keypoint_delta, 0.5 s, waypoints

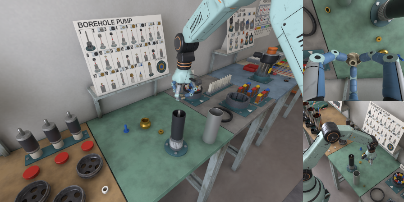R 132 377 605, 0 100 2, -100 0 -4, 33, tips 0 -25 132, 21 12 132, -21 11 132. Base. Camera 1336, -2 55 84, 100 3 0

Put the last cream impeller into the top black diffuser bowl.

R472436380487501499516501494t500504498i494496497m505496497 B500500500
